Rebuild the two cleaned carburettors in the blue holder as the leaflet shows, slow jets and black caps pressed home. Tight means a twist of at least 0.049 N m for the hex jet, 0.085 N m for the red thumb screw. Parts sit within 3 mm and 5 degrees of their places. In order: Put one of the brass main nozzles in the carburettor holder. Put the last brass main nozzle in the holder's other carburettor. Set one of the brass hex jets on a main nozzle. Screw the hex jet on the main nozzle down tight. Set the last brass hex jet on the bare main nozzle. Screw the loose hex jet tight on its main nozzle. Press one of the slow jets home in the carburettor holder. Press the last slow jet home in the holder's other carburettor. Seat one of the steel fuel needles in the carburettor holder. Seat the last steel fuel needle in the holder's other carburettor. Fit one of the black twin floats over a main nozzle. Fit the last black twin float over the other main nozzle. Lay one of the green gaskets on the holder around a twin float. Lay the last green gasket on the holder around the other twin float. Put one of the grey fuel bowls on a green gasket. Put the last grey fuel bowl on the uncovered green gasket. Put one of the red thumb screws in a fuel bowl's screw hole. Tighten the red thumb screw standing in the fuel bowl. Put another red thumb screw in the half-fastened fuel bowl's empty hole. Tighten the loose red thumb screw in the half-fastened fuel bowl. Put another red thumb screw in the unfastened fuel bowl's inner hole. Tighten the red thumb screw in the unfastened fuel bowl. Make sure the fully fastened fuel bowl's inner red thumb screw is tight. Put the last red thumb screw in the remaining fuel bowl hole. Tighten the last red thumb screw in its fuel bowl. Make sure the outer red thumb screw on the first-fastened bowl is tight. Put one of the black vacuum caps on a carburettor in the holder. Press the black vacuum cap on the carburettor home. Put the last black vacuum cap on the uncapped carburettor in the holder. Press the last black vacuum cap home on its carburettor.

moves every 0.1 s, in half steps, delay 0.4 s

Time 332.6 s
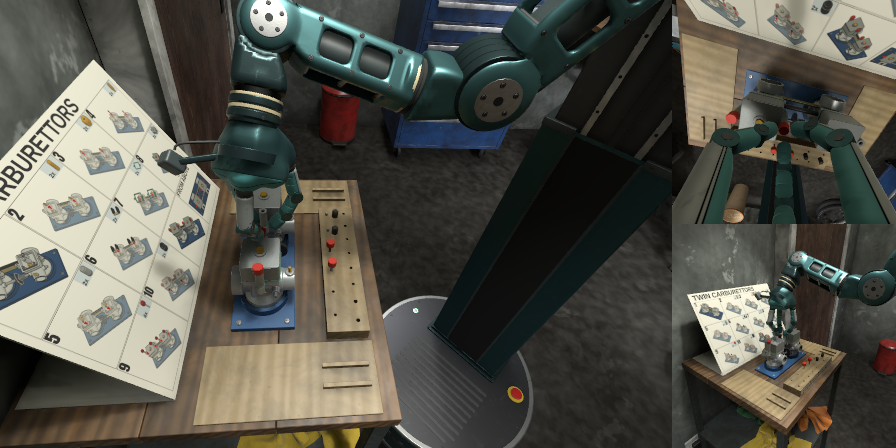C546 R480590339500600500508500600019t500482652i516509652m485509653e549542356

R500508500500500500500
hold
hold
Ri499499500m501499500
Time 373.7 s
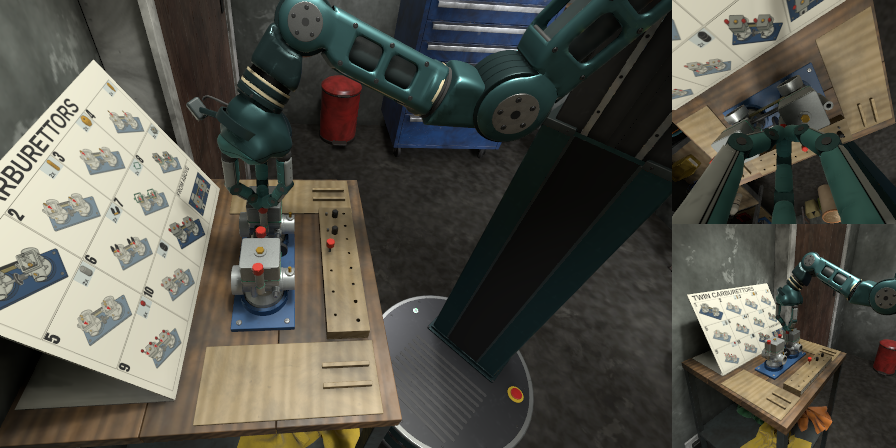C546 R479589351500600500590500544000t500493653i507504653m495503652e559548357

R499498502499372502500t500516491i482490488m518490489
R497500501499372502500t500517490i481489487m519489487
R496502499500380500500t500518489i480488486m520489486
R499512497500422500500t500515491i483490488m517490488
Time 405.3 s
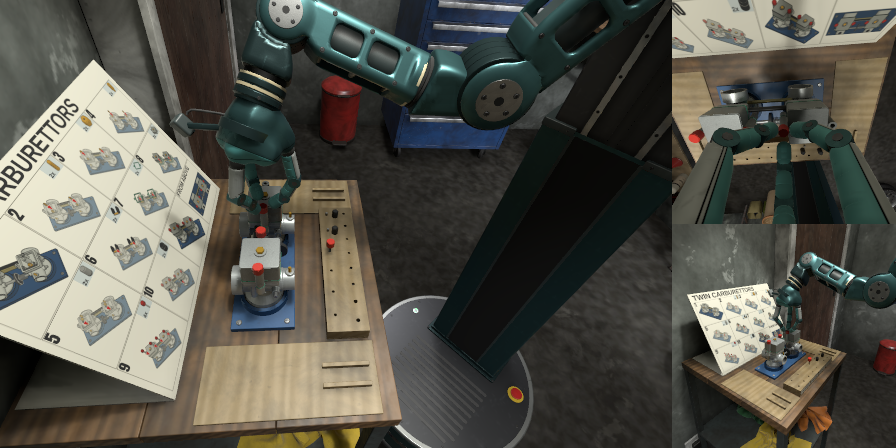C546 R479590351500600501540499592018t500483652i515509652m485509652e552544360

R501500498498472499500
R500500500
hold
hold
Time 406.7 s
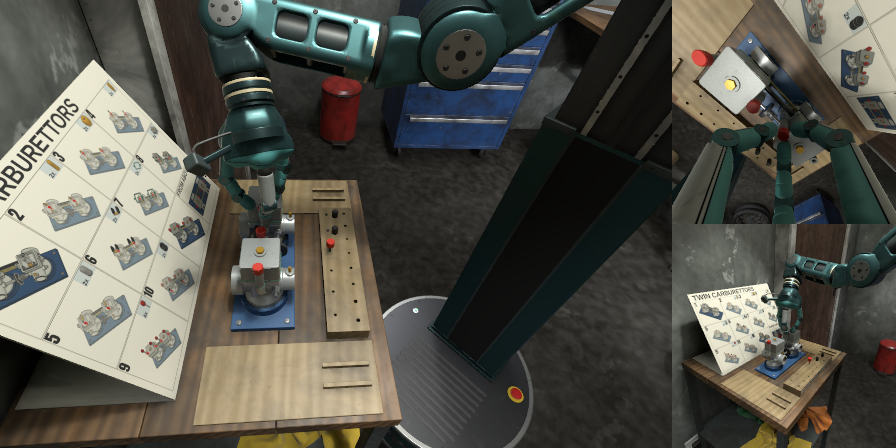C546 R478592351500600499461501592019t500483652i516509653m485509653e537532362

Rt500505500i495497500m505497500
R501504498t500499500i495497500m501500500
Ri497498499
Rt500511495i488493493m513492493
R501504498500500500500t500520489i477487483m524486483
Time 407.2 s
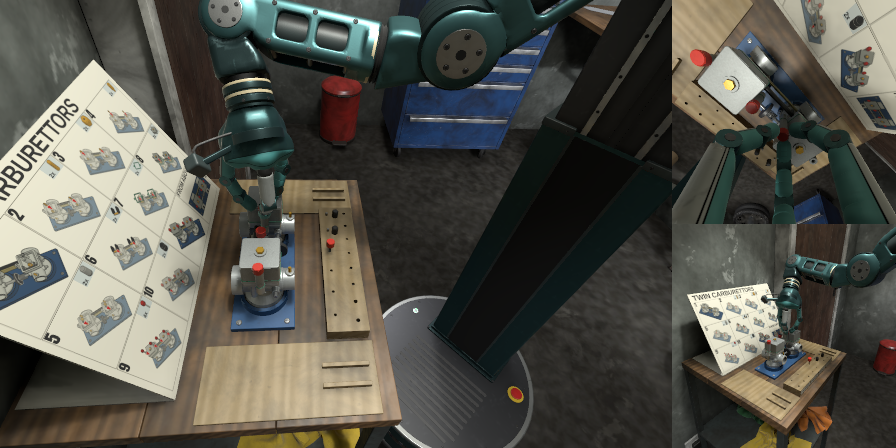C546 R478592351500600499461501592012t500486653i512507653m488507653e537532362

Rt500526484i470483474m532482474
R501502498500526500500m531482475
R500502500500572500500t500522487i473485479m528484479
R500502500500610500500t500524485i471484476m530483476
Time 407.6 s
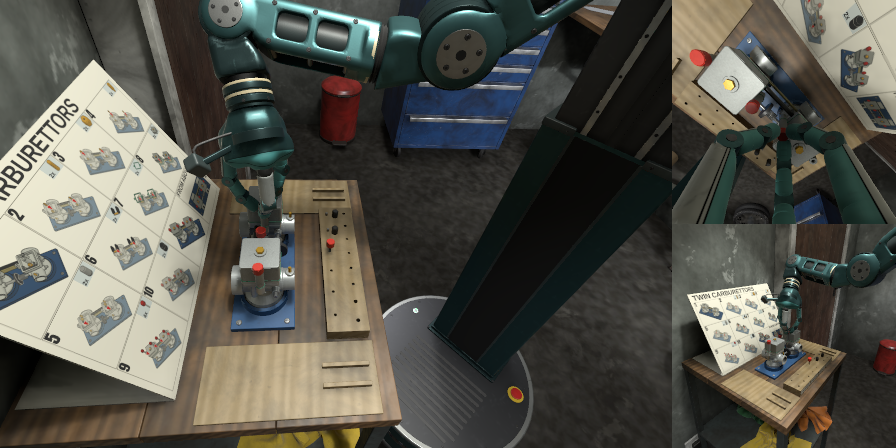C546 R478592351500600500461500592008t500487652i509505652m489506652e537532362

R503502499500624500500i472484477
R503502497500626500500i473485478
R503502497500626500500t500525485m531482476
R503502493499628502500i475486480
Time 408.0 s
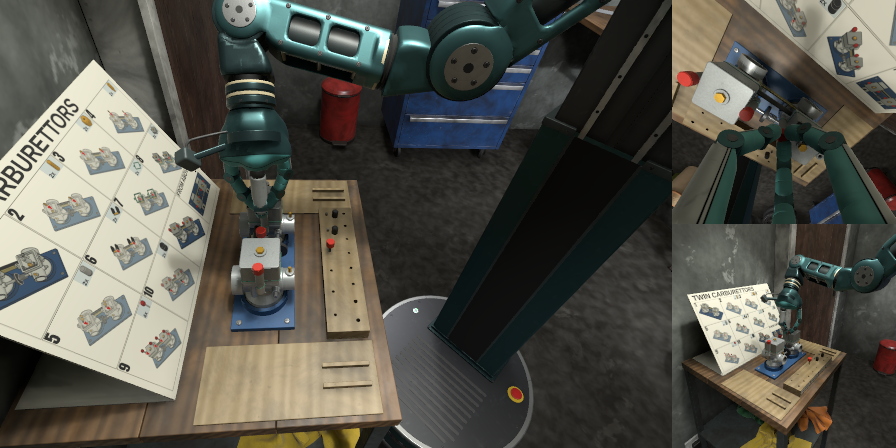C546 R478592352500600500502500600007t500487652i508505651m489506652e544538362

R504502489499628502500i481489485
R503502482497600503500i481489484m531482475
R498502478499552504500
hold
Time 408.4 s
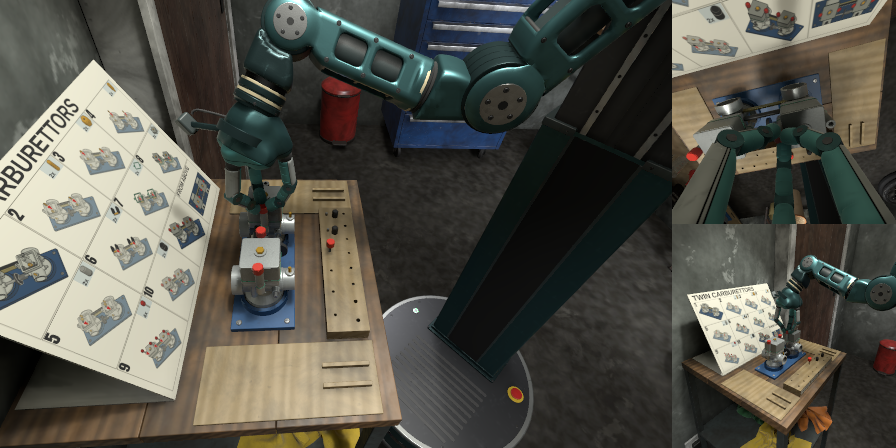C546 R478592353501600501571499571003t500486652i502501648m489507652e554545360

hold
hold
R492502477497502501500
Rt500519488i486492488m525485481
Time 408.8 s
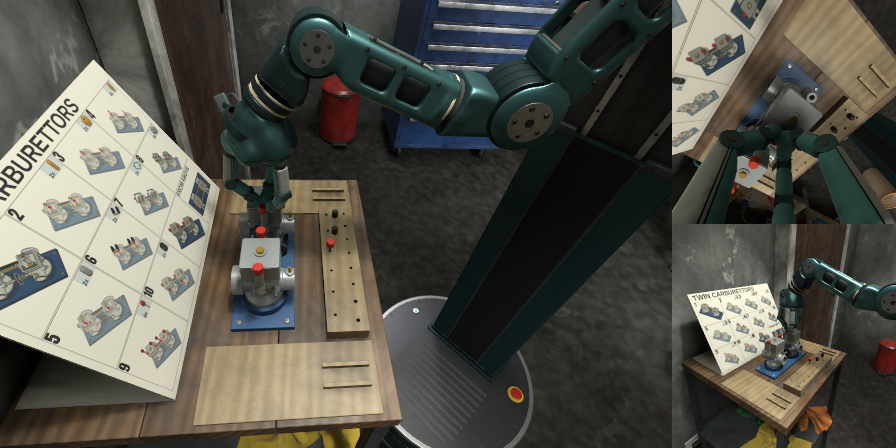C546 R480592354500600501597500522001t500488652i499499646m489506652e561549356

Rt500508496i495497496m510494494
Rt500499500i501500500m499500500
Rt500499500
Rt500499500i501501500m499501500
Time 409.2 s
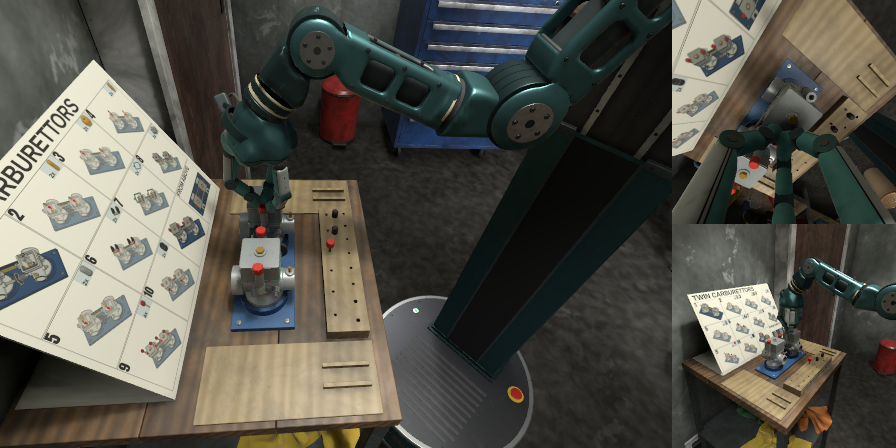C546 R480592354500600502598500522001t500488652i499499646m489506652e561549356

Rt500498499i501501499m499500499
Rt500498500i500500499m499501499
Rt500498500i497498498
R498506495t500499500i495497497
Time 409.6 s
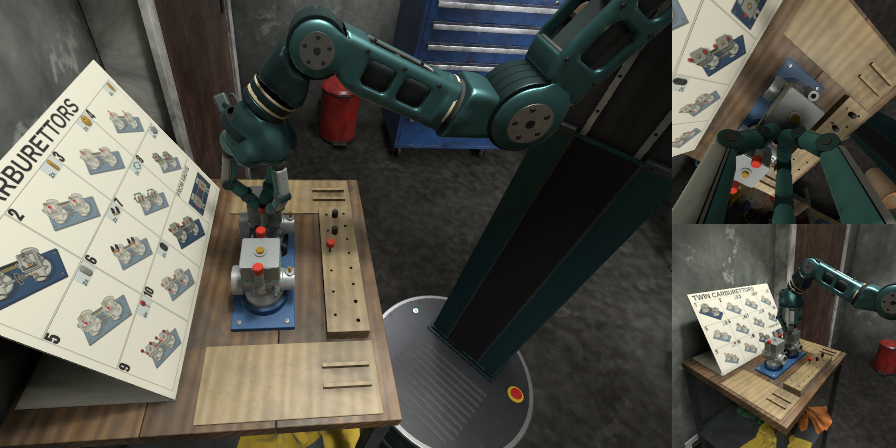C546 R479592353499600501598501522007t500485652i504502648m486508653e561549356

R498502495t500501500i494496497
R498498495498494499500t500501500i493496497
R498494495499456497500i493496497
R498492495501410498500i492495496
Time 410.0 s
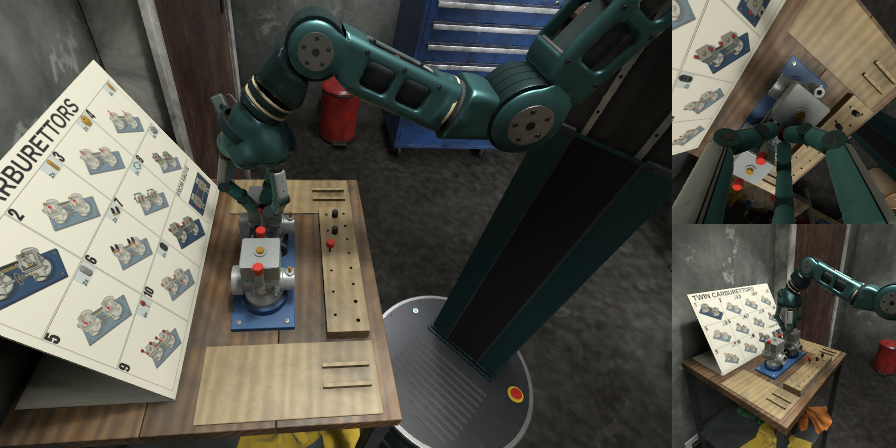C546 R479592352499600501598501522012t500483652i507504648m485509652e561549356

R497492497500382500500i492495495
R497494497497374501500i491495494
R497496497497374501500i490494493
R498500499498374499500t500499500i505503502
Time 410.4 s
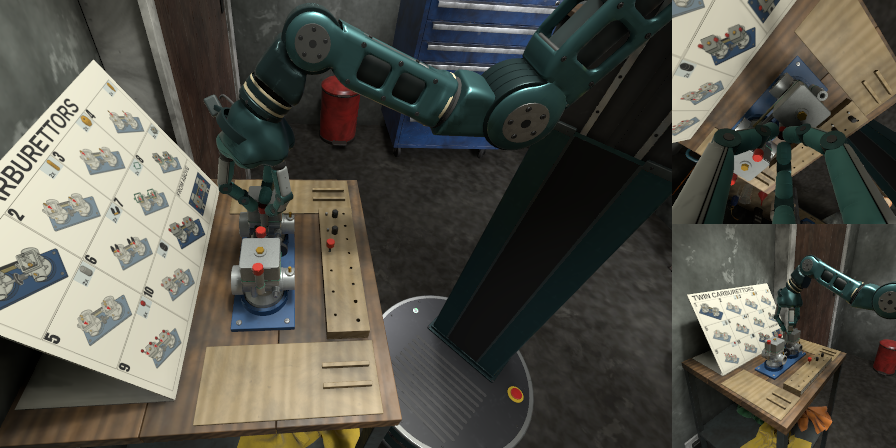C546 R479591352501600501587499549011t500484652i507504649m485509652e558547358

R498500499498376499500i512507506
R498498499498380499500t500498500i514508507
R500498500498420499500i510506505
R501498498500466500500i506504503
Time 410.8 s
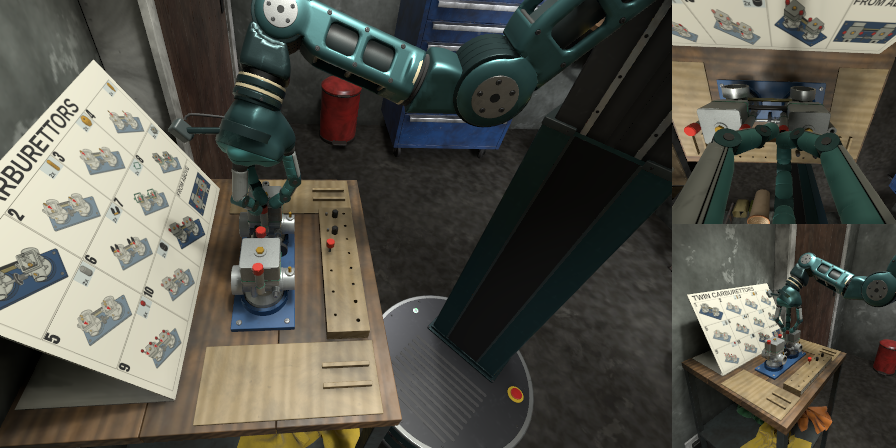C546 R479590351499600501529500596007t500484652i498499643m485509652e551543361

R501500498500494500500
Ri502501501
hold
hold
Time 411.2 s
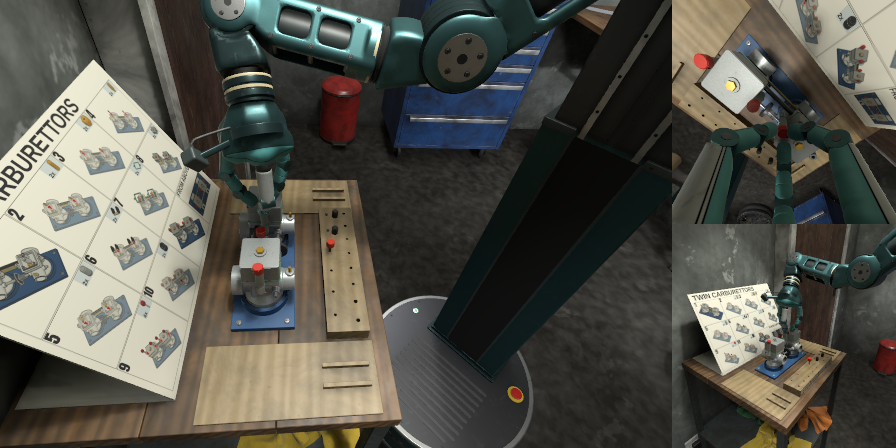C546 R478590351500600499462500592017t500482652i513508651m485509652e538533362

hold
hold
R502490501500500522500
R504482500499500540500
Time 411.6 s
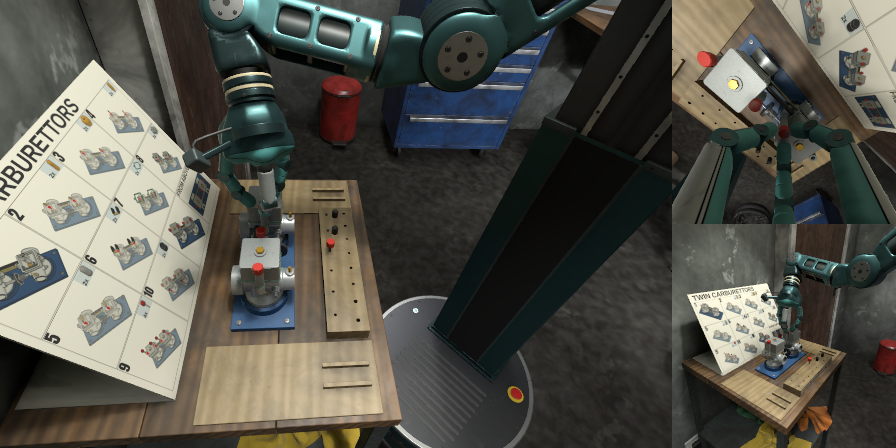C546 R478590351500600499462500592018t500482652i515509652m485509652e538533362

R510482485498500532500
R507486466498500506500
R501494455500500485500
R498502456501500475500
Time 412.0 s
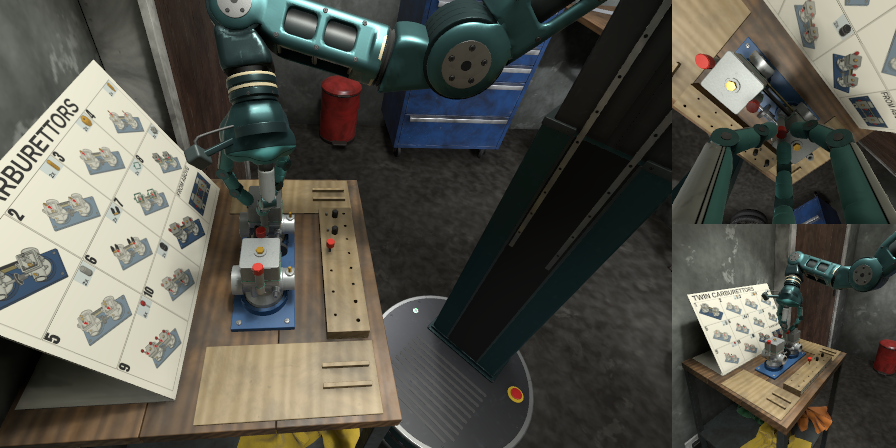C546 R478589351487599499462496592018t500482652i515509652m485509652e545539362

R498510461501500475500
R501514466501500481500
R505514476502500490500
R504510491
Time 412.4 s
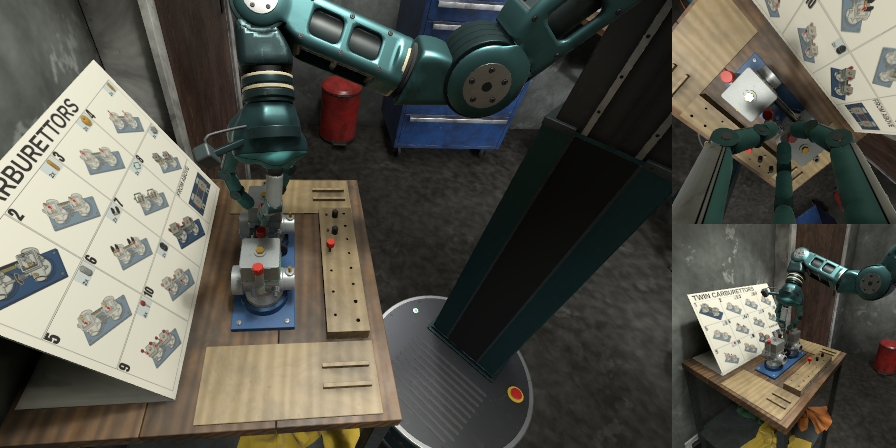C546 R479587343491600499462497592018t500482652i515509652m485509652e543538358

hold
hold
hold
hold
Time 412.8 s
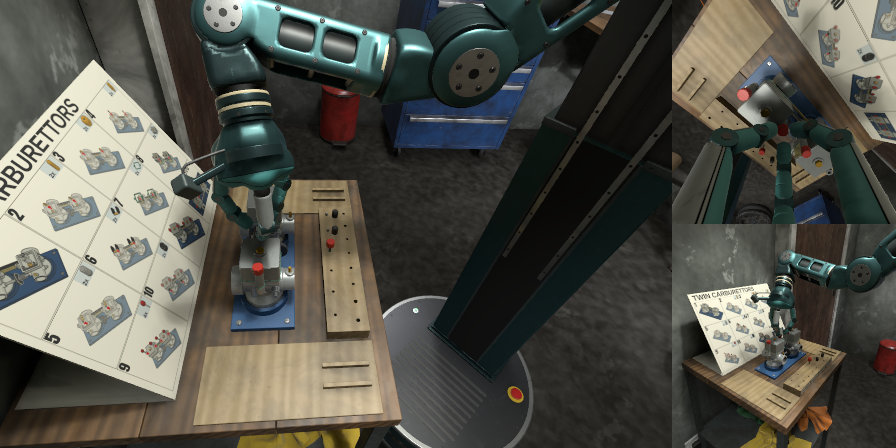C546 R480590338500600500462500592018t500482652i515509652m485509652e539534356

hold
hold
hold
hold
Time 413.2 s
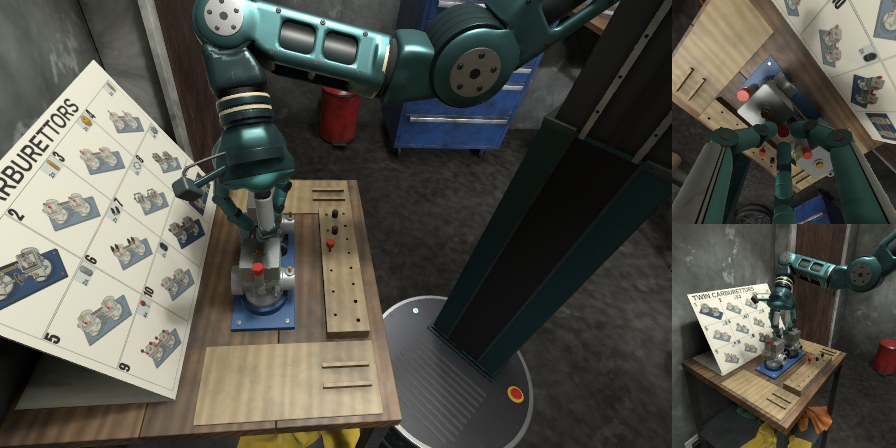C546 R479590339500600500462500592018t500482652i515509652m485509652e539534356

hold
R501506498
R503510499
R503510499
R502508501
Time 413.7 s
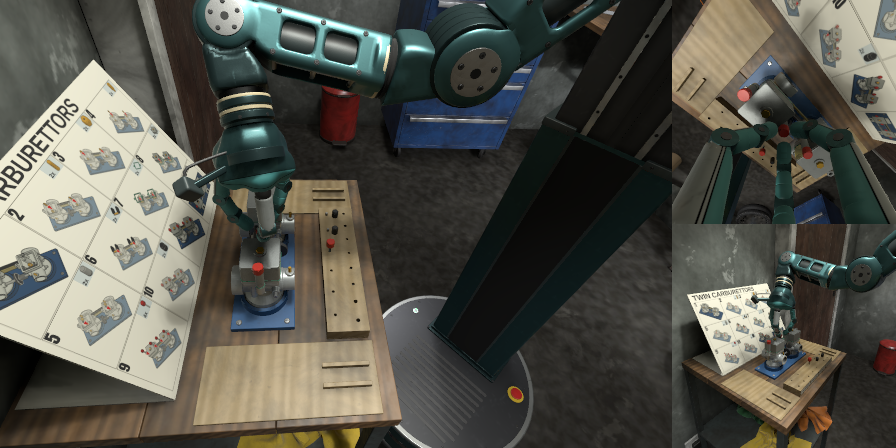C546 R480590339499600500462500592018t500482652i515509652m485509652e539534356

hold
R500502500
hold
hold
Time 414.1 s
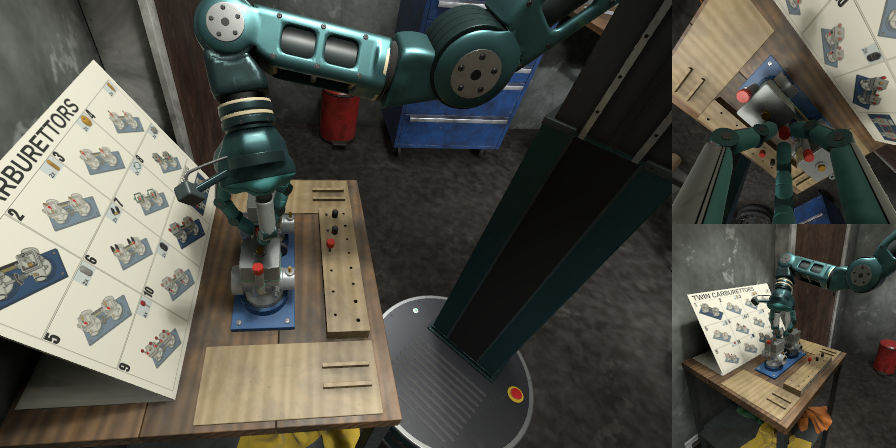C546 R480592338500600500462500592018t500482652i515509652m485509652e539535356

Rt500504500i496498500m504498500
hold
Ri496498500m504497500
Rt500504501i499500500m505497500
Rm501500500
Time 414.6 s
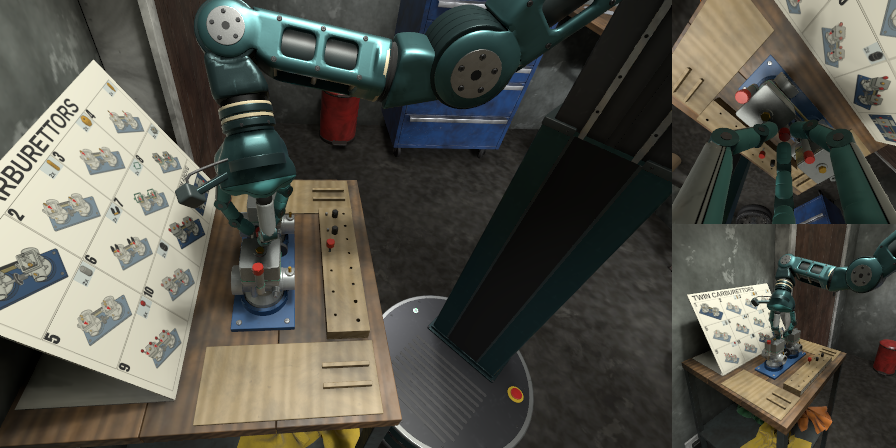C546 R480592338500600500462500592017t500483652i514508652m485509652e540535356

Rt500500499i498499499m502499499
Rt500506496i490494495m510494494
Rt500512493i482490489m518489488
Rt500513493i481489488m520489487
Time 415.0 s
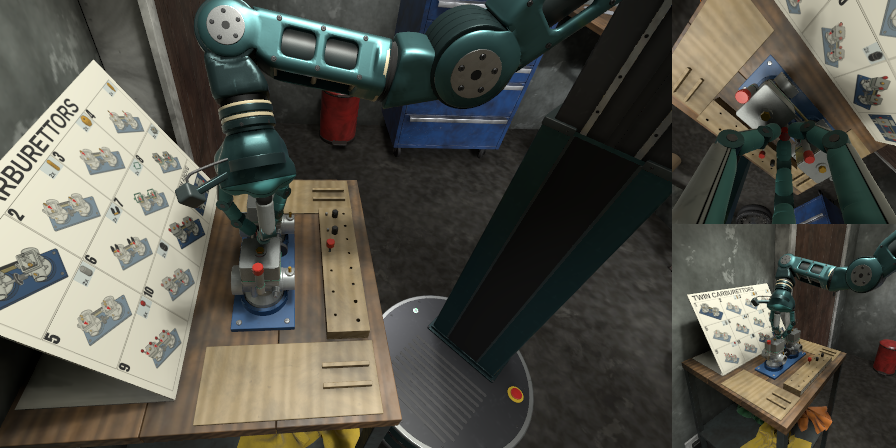C546 R480592338499600500462500592011t500487653i513507653m488507654e539535356

Rt500510495i485491491m516491490
R500500500498512499500
R500500500498532499500
R500498500500548500500
R500498500500554500500t500511494i483490490m518490489
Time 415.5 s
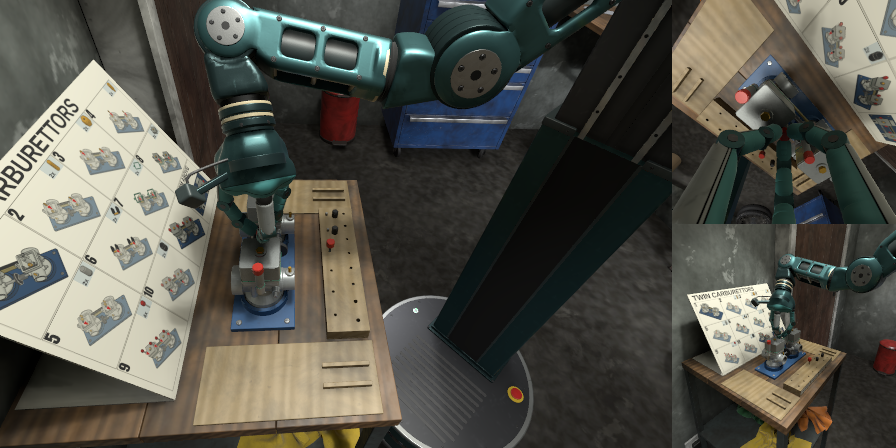C546 R480592338500600500462500592008t500488651i511506652m489506652e540535356

R500500500500544500500t500513493i481489488m520489487
Rt500515492i479488486m522488486
Rm522488485
hold
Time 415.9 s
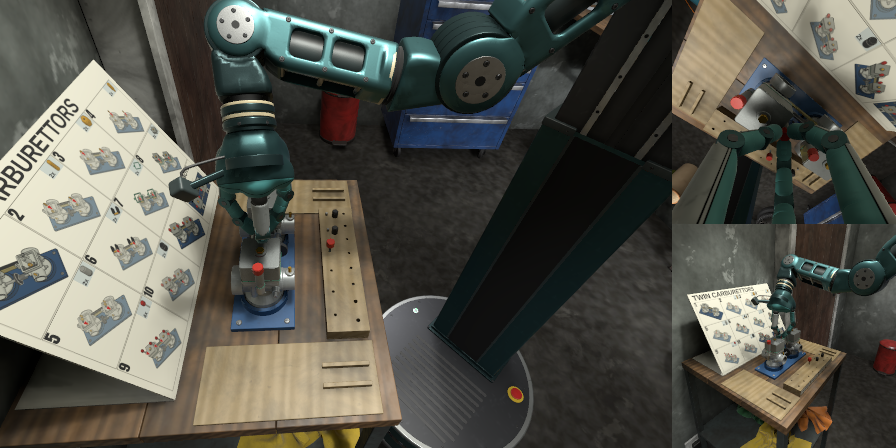C546 R480592338500600500484500599008t500488651i511507652m489506652e544538356

hold
hold
hold
hold
R501500498500516500500
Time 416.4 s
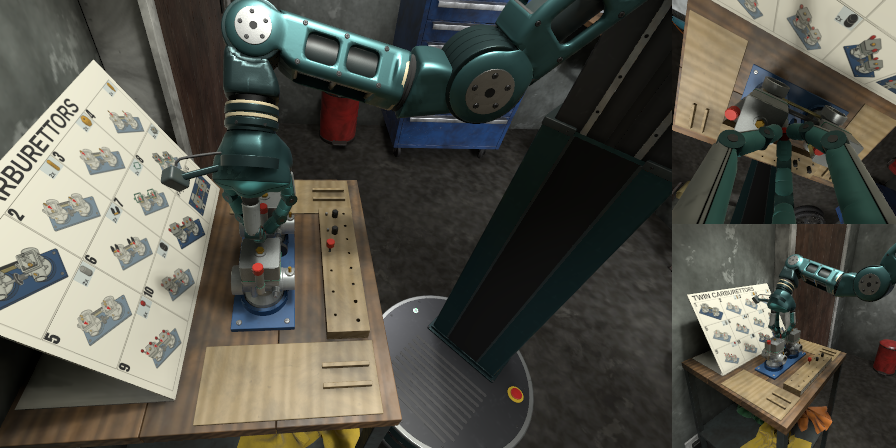C546 R480592338500600499498500600008t500489651i511506652m489506652e545540356

R501500498500528500500
R503500499500524500500
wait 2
R500500500
hold
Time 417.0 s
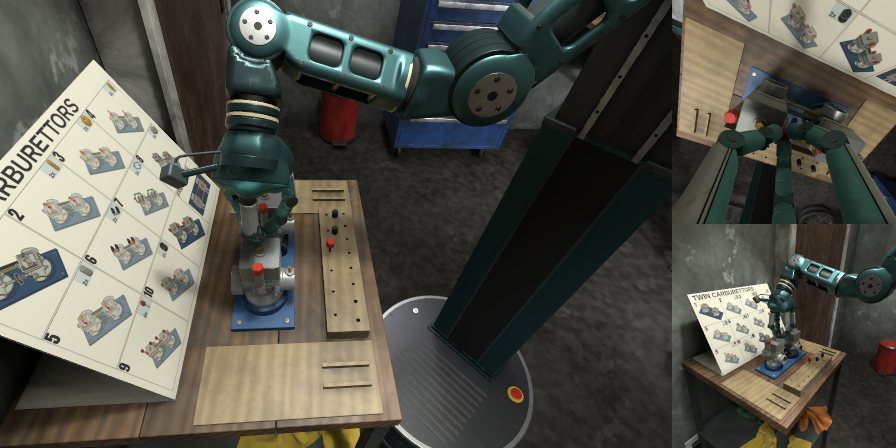C546 R480592338500600499510501600007t500489651i511506652m489506652e548541356

hold
hold
Rt500507496i489494494m511494494
Rt500499500i499500500m501500500
Ri501500500m499500500
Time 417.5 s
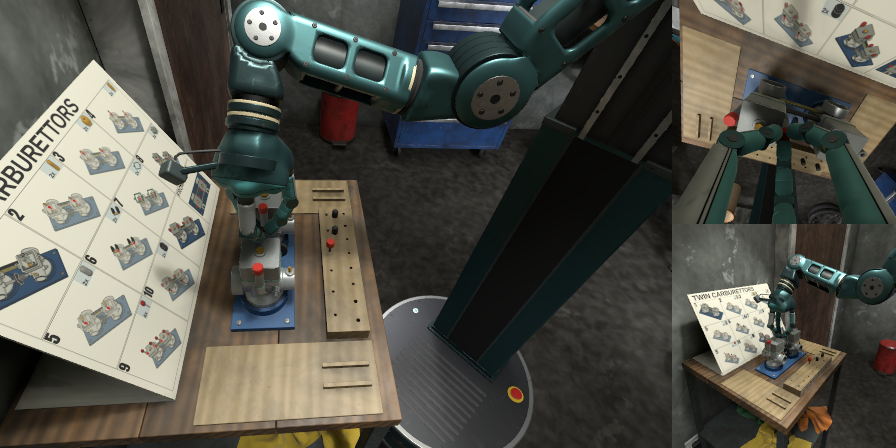C546 R480592338500600499511501599007t500489651i511506652m489506652e548541356

Rt500499500i501501500m499501500
Rt500498499i502501499m499501499
Ri502501499m498501499
Rt500494501i505503500m495503500
hold
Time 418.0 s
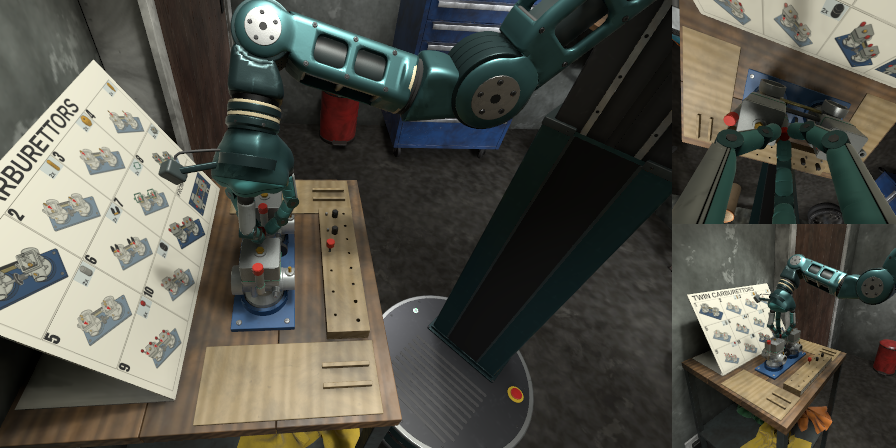C546 R480592338500600499512501599012t500487652i513507653m487507653e548541356

hold
hold
R500492500t500499500
R500476500
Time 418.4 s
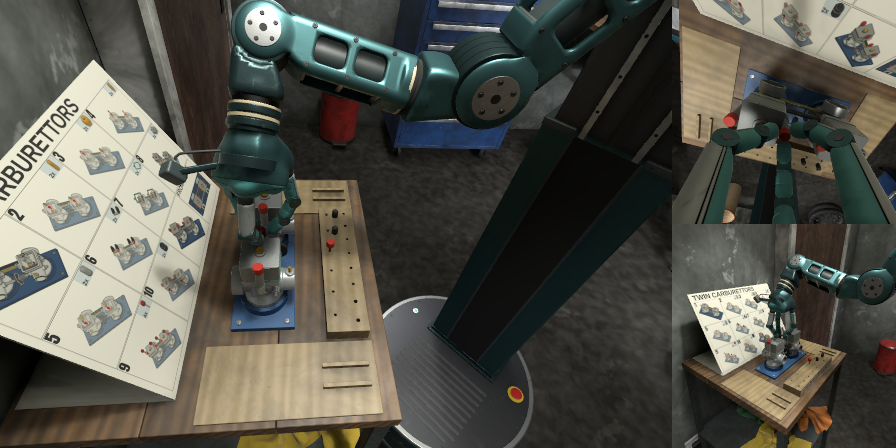C546 R480592338500600500512500599021t500482652i517510652m484509652e548541356

R507472503
R522482511
R538502519
R552518527500498500500
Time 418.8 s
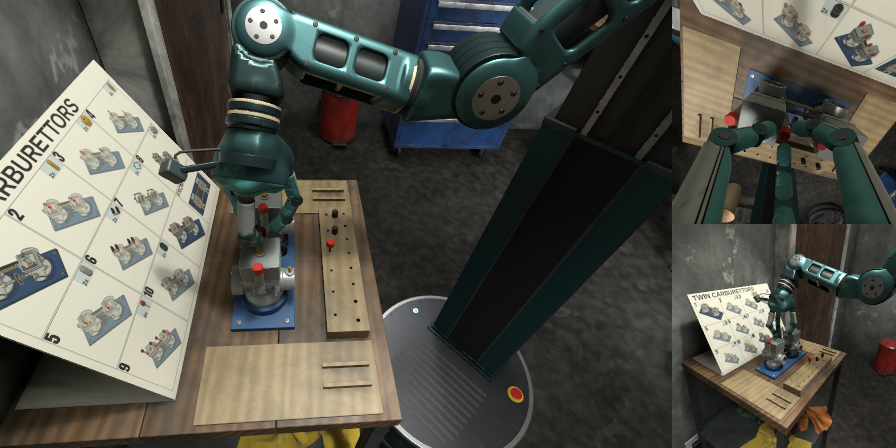C546 R480590338500600500512500599024t500480652i518510652m482510653e548541356

R564538534
R576558541500496500500
R574566540
R566560535
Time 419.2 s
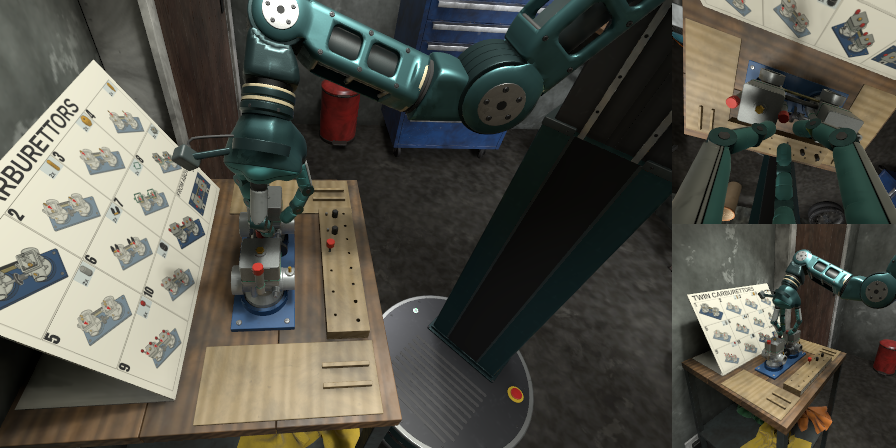C546 R486589342500600500512501599024t500480652i518510652m482510653e554545358

R548546526
R534534518501498498500
R520520510
R509508504
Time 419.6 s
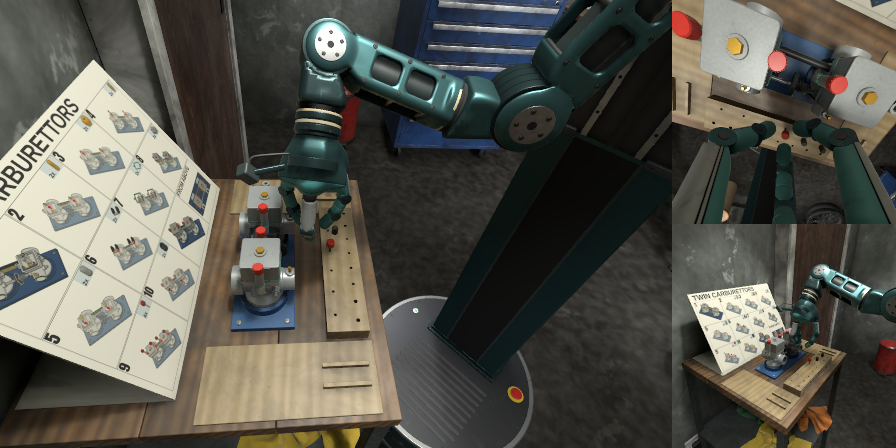C546 R501601350499600499510501600024t500480652i518510652m482510653e568552360

hold
R500500500
hold
hold
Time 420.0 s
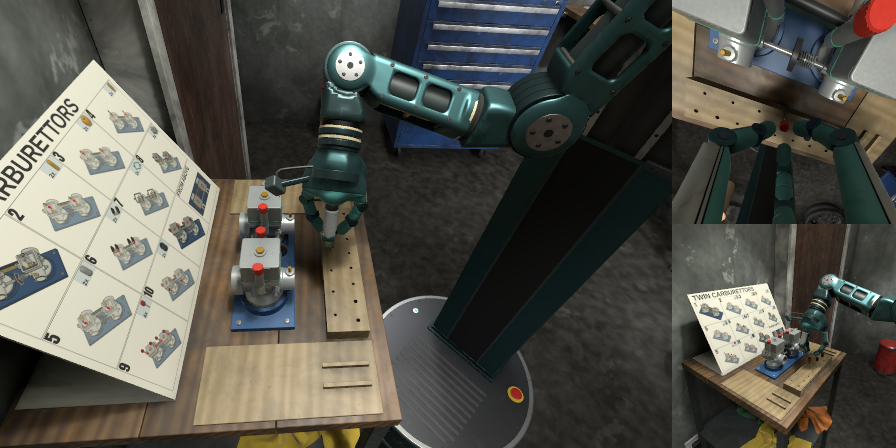C546 R506606352500600499509501600024t500480652i518510652m482510653e573553360

R500500500
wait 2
R502514501
R502526501
R502532501
R499526502
R500516500
hold
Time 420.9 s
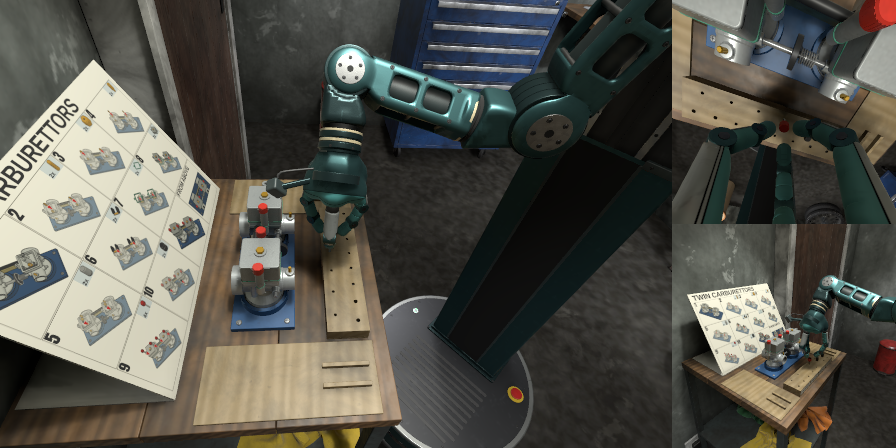C546 R506608352500600500509500600024t500480652i518510652m482510653e573553360

hold
hold
Rt500504500i496497500m505497500
hold
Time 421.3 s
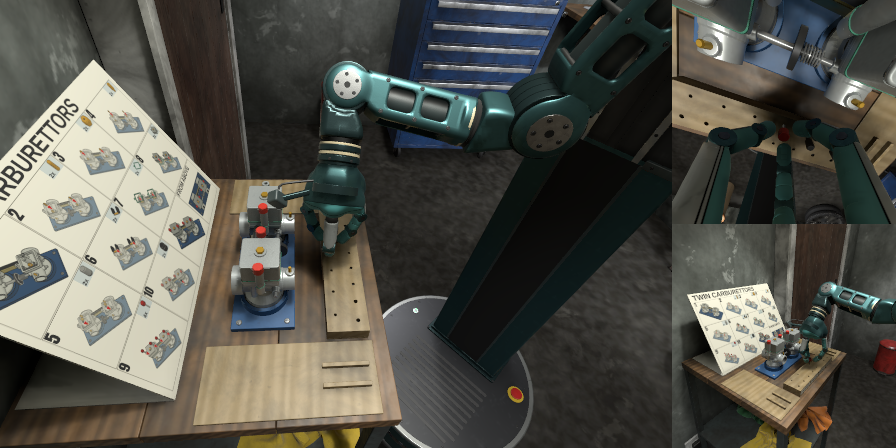C546 R506612352500600500509500600024t500480652i518510652m482510653e573553360

Rt500505500i496497500m505497500
Rt500504500i495497500m505497500
Rt500504500i495497500m505497500
Rt500505500m505497499
Rt500502499i497498498m504498498
Rt500505497i492496495m508495495
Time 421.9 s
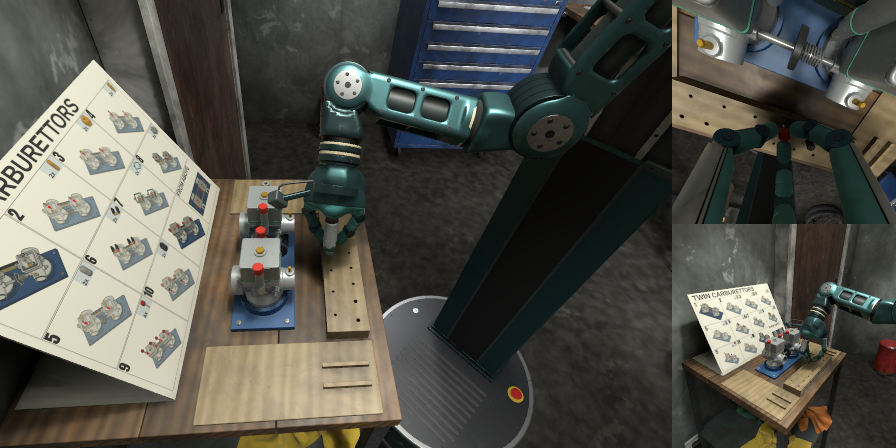C546 R506612352500600500509500600014t500485652i514508653m487507653e573553360

Rt500506496i491495494m509495494
hold
R500494500
R500486500
